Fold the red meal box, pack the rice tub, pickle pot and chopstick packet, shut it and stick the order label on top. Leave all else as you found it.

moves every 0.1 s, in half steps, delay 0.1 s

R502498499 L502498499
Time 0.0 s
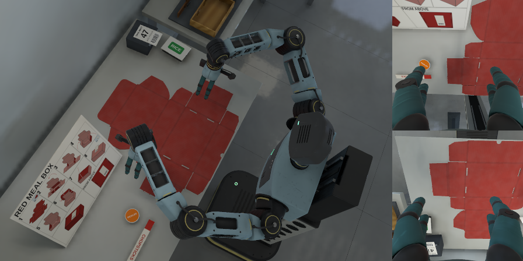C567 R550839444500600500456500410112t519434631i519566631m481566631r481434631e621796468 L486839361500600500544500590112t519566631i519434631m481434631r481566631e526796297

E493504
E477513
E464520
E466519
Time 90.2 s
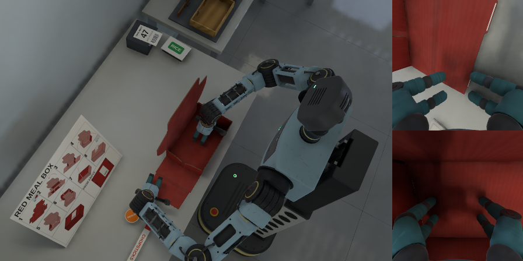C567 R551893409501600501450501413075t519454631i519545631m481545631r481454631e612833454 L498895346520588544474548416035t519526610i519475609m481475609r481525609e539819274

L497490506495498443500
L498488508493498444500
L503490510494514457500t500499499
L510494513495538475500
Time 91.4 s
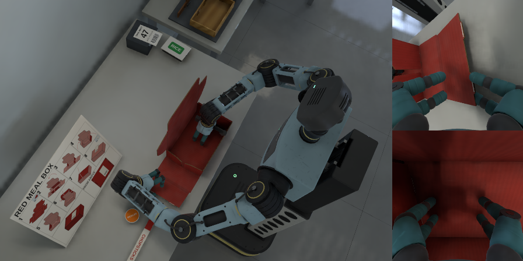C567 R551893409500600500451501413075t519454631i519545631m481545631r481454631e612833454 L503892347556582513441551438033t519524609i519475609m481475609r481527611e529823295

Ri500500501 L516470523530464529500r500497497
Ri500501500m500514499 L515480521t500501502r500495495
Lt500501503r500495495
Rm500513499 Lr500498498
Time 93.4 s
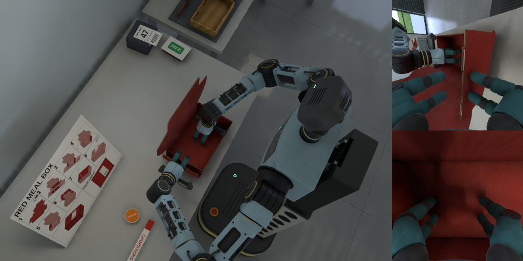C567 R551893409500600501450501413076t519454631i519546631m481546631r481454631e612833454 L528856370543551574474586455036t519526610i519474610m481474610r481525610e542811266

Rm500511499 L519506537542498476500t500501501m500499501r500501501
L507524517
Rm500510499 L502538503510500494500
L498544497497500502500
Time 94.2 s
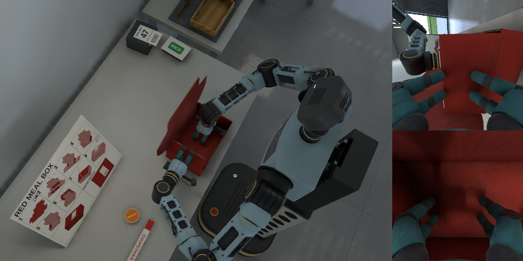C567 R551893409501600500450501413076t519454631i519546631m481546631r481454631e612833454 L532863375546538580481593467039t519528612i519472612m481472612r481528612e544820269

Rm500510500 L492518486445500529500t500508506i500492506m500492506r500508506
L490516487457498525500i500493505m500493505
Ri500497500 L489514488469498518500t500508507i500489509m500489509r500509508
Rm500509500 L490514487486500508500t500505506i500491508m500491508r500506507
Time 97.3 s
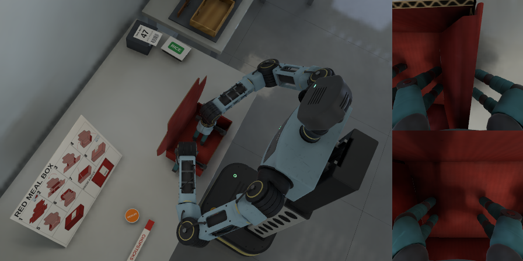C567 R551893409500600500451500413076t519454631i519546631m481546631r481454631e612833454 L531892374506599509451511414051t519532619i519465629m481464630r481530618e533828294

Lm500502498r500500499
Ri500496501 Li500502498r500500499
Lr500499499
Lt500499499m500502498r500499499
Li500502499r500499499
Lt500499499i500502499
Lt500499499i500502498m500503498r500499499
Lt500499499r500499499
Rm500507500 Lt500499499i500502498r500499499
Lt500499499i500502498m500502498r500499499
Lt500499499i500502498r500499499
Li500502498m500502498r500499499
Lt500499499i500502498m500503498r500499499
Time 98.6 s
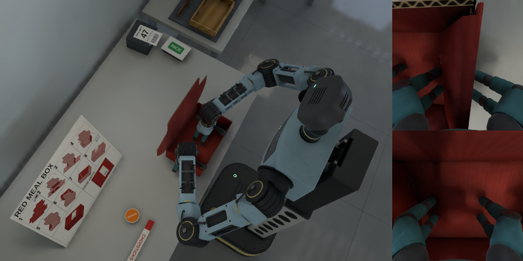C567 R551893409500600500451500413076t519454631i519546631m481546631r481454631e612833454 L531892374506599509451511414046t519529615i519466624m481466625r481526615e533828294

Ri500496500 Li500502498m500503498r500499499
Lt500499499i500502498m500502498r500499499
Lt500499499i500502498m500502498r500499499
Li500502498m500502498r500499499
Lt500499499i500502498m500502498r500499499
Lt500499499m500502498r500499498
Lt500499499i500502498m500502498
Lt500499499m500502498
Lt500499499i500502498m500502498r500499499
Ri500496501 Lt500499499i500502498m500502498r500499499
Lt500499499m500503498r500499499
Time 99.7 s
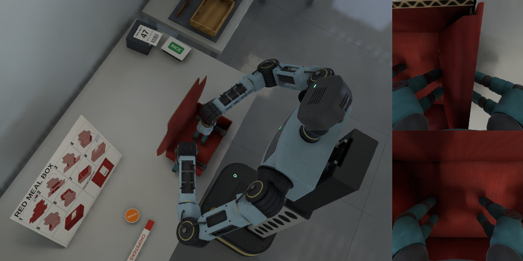C567 R551893409500600501451501413076t519454631i519546631m481546631r481454631e612833454 L531892374506599509451511414041t519526613i519468620m481467621r481524612e533828294

Lt500499499i500503498m500503498r500499499
Lt500499499i500503498m500503498r500499499
Lt500499498i500505497m500505497r500498498
Lt500497498i500508495m500508495r500496497
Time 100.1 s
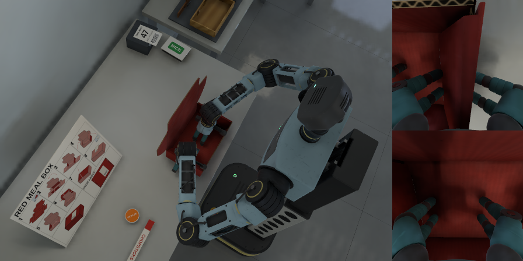C567 R551893409500600500451500413076t519454631i519546631m481546631r481454631e612833454 L531892374506599509451511414039t519525611i519469618m481469619r481523611e533828294

Lt500497497i500509494m500509494r500495496
Lt500495496i500511491m500512490r500493495
Lm500509492
L498500501498500501500t500496497r500493495
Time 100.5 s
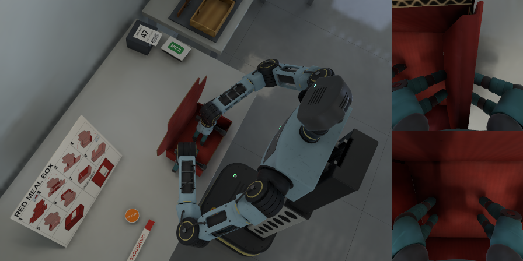C567 R551893409500600500451501413075t519454631i519546631m481546631r481454631e612833454 L531893374506599509451511414028t519521608i519477612m481477612r481521609e533828294

Ri500496501 L499500498490500506500t500496498i500504497r500493495
L498498497481500511500t500492497i500505496m500505496r500488494
L498496497t500492497i500505496m500505496
L496494498495500503500t500492497i500506496m500506496r500488494
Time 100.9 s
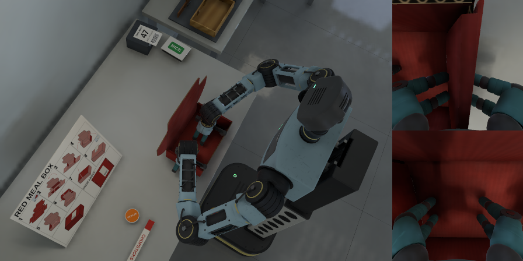C567 R551893409500600500451501413075t519454631i519545631m481545631r481454631e612833454 L531893373502600503450504413021t519518607i519481608m481480609r481517607e533829295

L496492498510500497500i500507496r500489493
L497492495518500492500t500493496m500507496r500489492
L497490495523500489500i500508496m500508496r500489492
L496488493524500486500t500494495i500509495m500509495r500489491
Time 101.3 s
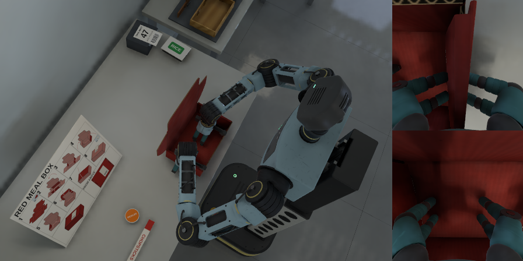C567 R550893409500600500451500413075t519454631i519545631m481545631r481454631e612833454 L530893373505600508451509413019t519515607i519480609m481479609r481514607e533828294

L494488494522500487500t500494495i500511494m500510494r500489491
Ri500496501 L496488493517500490500m500511493r500489490
L496488493513500495500t500494495i500512492m500512493
Ri500494501m500505501 L496488493510502497500r500489489
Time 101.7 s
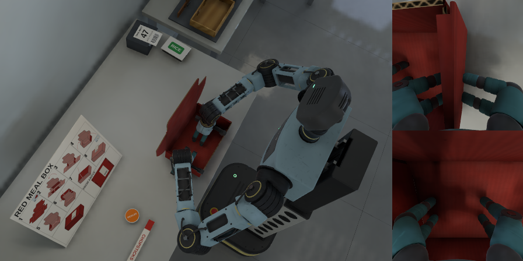C567 R550893409500600500451500413077t519454631i519548631m481548631r481454631e612833454 L530892372512597519452522415015t519513606i519481609m481481609r481512606e534826288

Rm500504501 Lt500494495
Ri500492501m500503501 L498490497i500510493
Rm500502501 L499496498495500503500t500495494r500490491
Ri500491501m500501501 L499500498488500507500t500495494i500509493m500509493
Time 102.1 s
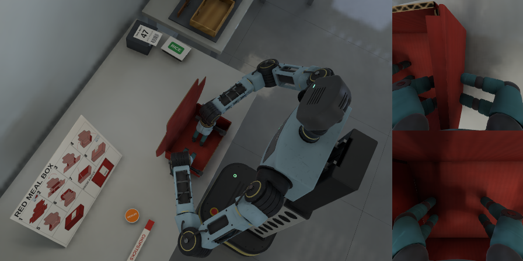C567 R550893409500600500450500413078t519454631i519549631m481549631r481454631e612833454 L529892371513597522452525416010t519510605i519484608m481484609r481509604e535825285

L499506498483500510500i500509493
Ri500490501m500500501 L499510498481500511500i500510493m500509494
L500510500484500509500t500495493r500491491
Ri500489501m500499501 L500508500r500491492
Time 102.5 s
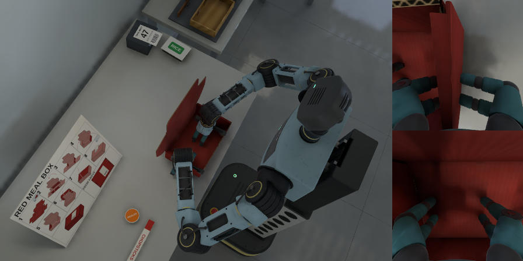C567 R550893409500600500450500413078t519454631i519548631m481549631r481454631e612833454 L529893371507599513451515414007t519510605i519486607m481485607r481508603e534826289

Li500507496m500507497
Ri500488501m500498501 Lm500505498
Lt500495493i500505498
Ri500488501 Lt500495492
Ri500488501m500498501 L501508502t500497494i500501500m500501501r500494495
Rm500497502 L501514502t500499495i500498502m500497503r500497497
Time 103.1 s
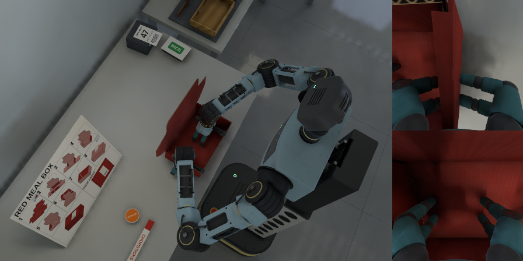C567 R550893409500600500450500413077t519454631i519547631m481548631r481454631e611833453 L529893371506599511451512414005t519509605i519487606m481487606r481508602e534827290

Ri500488501 L502520503t500500496i500496503m500496503r500498498
Ri500487501m500497502 L502522503t500501497i500496503m500496502r500500499
Rm500497502 L505520504497502499500t500501497r500501501
L505516504492502502500t500498501i500506497m500506496r500499505
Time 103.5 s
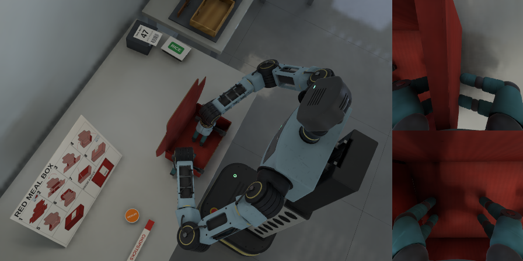C567 R550893408500600500450500413076t519454631i519546631m481546631r481454631e611833453 L529895371506599511451512414011t519511605i519484609m481483609r481508601e534827291

L504516502489502504500i500506496m500506496
R501500502500500500500 L501498502500500500500
Rm500497501 Li500503498r500498501
hold
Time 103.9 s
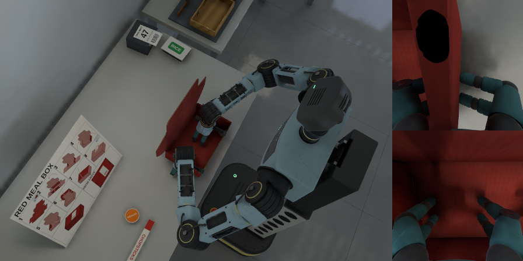C567 R550893409499600499450499413071t519454631i519541632m481546632r481454631e612833454 L528896371505600509451510414007t519509606i519486607m481486607r481508605e534828292

Ri500496500 L503498501502500499500i500502499m500502499r500497499
Ri500498500
Ri500501500 Lr500498499
Ri500502500m500500499 L502502499m500502499
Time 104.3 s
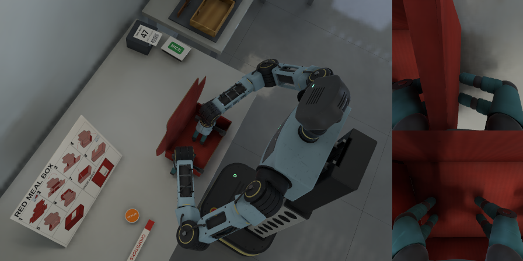C567 R550893409500600499450499413068t519454631i519538632m481544632r481454631e612833454 L529896371505599510451511414007t519509607i519486608m481486608r481507605e534828291

Ri500504500 L503504501i500502499
Ri500505500m500500499r500500501 L503506501m500501499
Ri500506500m500501500 Li500501499
Ri500507500m500502500
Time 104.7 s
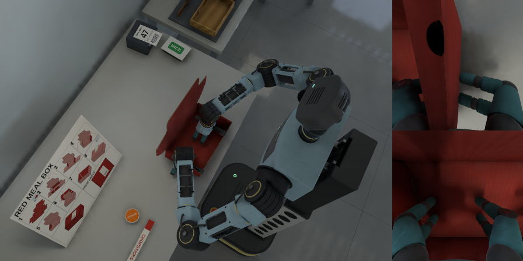C567 R550893409500600500450500413069t519454631i519539632m481544631r481454631e612833454 L529896371505599510451511414007t519509606i519486608m481485608r481507604e534828291

Ri500507500
Ri500507500
Ri500507499
Li500501500
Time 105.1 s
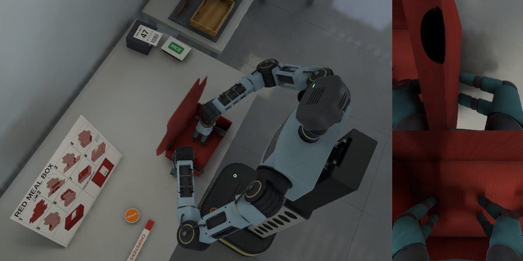C567 R550893409500600500450500413075t519454631i519545632m481545631r481454631e612833454 L529897371505599510451511414007t519509606i519486607m481485608r481507604e534828291

Ri500503499
Ri500499500r500501499
Ri500497500 Lm500501500
R501496502t500498500i500500501m500504499r500498499 Li500501500r500499500
R501488502i500501500m500505499r500497500 L502500499i500500499m500501500r500501500
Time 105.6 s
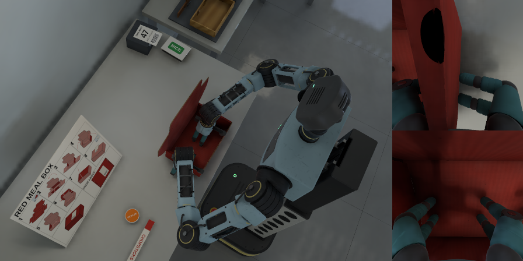C567 R550893409500600500450500413078t519454631i519548631m481545631r481454631e612833454 L529897371505599510451511414007t519509606i519486608m481485608r481507604e534828291

R503464501 L502496499t500502500i500498500m500498500r500502500
R504432500500502500500t500499500m500502500 L502494499t500504500i500497500m500497500r500503500
R506404499m500500501 L502482499t500502500i500498500m500498500r500501500
R507386500 L503462501t500503500i500497500m500497500r500503500
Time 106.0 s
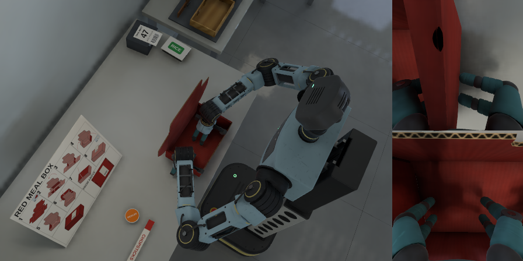C567 R550888409500600500450500413080t519452631i519548631m481549631r481452631e611832455 L529896371505599510451511414010t519510606i519484608m481484608r481509604e534828291

R516394519t500499500i500501500r500499500 L503444501t500507501i500496500m500496500r500508502
R529416546 L503434501t500508502i500497501m500497501r500509504
R544446576500502500500t500498500i500502500m500501500r500498500 L502426499t500508502i500496501m500497501r500510504
R555472602r500499500 L498422497t500505502m500498501r500508503
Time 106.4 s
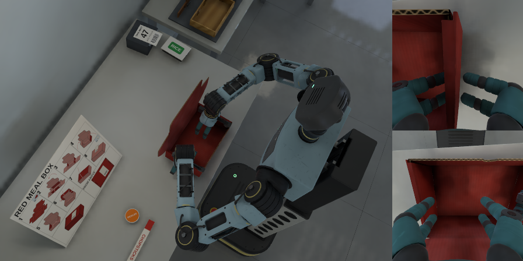C567 R552871411500600500450500414081t519451631i519549631m481549631r481451631e611828459 L529889371505599510451511414020t519517607i519481608m481480608r481514605e533826290

R559490618t500498500i500502500m500502499r500498500 L490424478t500503501r500505502
R558500628501502497500t500498500 L471432450
R553506631501504497500t500497500i500502500m500503500r500497500 L457442421t500501500m500499500
R544510632t500498500i500502500r500498500 L448450406
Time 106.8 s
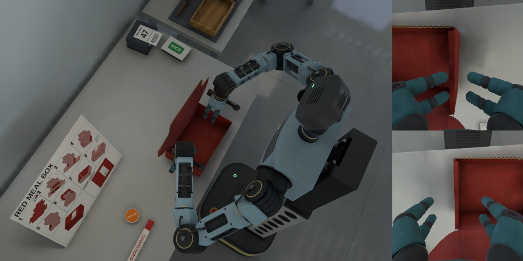C567 R561868429499600499449499414085t519449631i519551631m481550631r481450631e625823470 L527876368505599510451511414027t519522609i519478609m481478609r481521608e531821286

R532514632502504499500t500497500i500503500m500503500r500497500 L443456397
R523518635 L442462395
R509524636502504499500t500497500i500503500m500503500r500497500 L439466394
R496528636 L438474393r500501500
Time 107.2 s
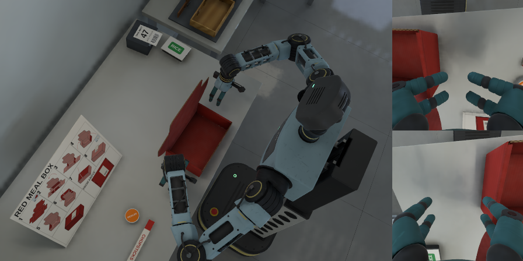C567 R567870451500600499447499415090t519446631i519553631m481553631r481447631e639817476 L517868352505599510451512414028t519522609i519478609m481478609r481522609e533808272

R485532634503504501500t500497500i500504500m500504500r500496500 L448480410
R476532634503504501500i500503500m500502500r500497500 L469488442
R470532631t500497500i500504500m500503500r500496500
R465530631501504502500 L498498492
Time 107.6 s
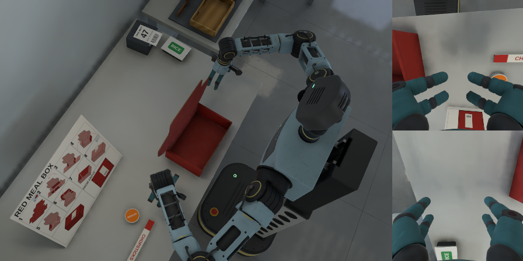C567 R566875474501600499445500416097t519443631i519556631m481557631r481444631e642814478 L508865337505599510451512414028t519522609i519478609m481478609r481522609e537796264

R460530630t500497500i500503500m500503500r500497500
R451526628503504501500
R457520601
R472512560
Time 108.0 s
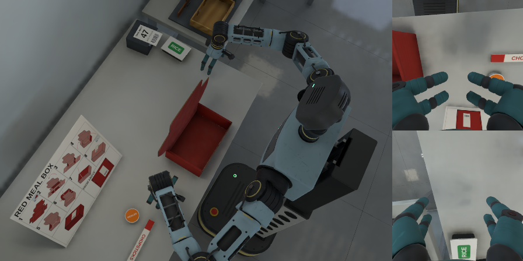C567 R559880496501600499444499417103t519440631i519560631m481560631r481440631e632815477 L507865336505599510451511414028t519522609i519478609m481478609r481523609e538795263

hold
R497500506
hold
hold
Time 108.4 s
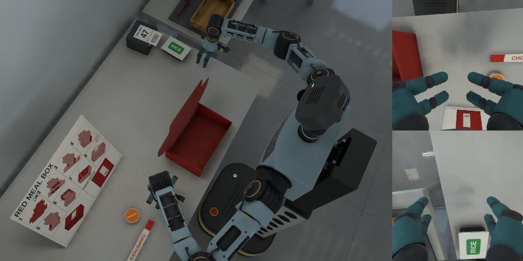C567 R556882504501600500443500418104t519440631i519560631m481560631r481440631e626815475 L507865336505599510451511414028t519522609i519478609m481478609r481523609e538795263

hold
hold
R501500497
L506498499
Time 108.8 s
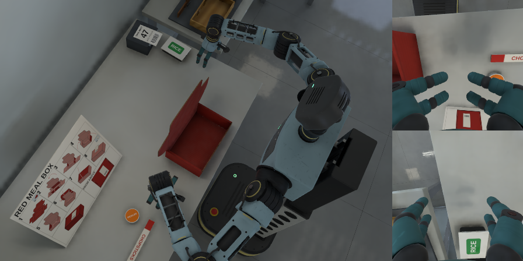C567 R556882504501600500443500418104t519440631i519560631m481560631r481440631e626815475 L507865336505599510451511414028t519522609i519478609m481478609r481523609e538795263

hold
hold
hold
hold
B503500501
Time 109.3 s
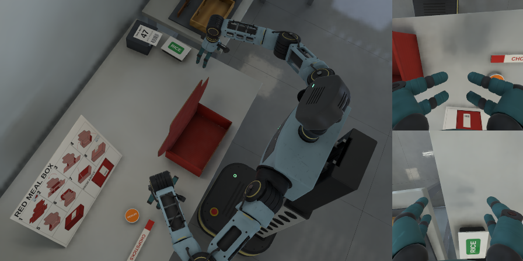C567 R556882504501600500443500418104t519440631i519560631m481560631r481440631e626815475 L508865336505599510451511414028t519522609i519478609m481478609r481523609e538795263

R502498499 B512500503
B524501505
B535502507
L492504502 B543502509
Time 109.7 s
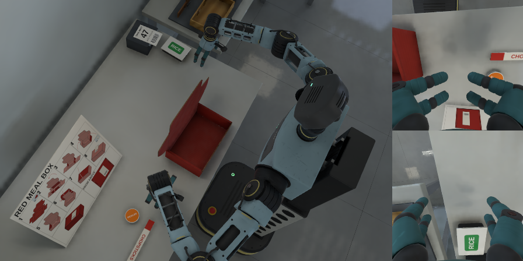C567 R551881505500600500444500417104t519440631i519560631m481560631r481440631e620815478 L505864337505599510451511413028t519522609i519478609m481478609r481523609e534795265

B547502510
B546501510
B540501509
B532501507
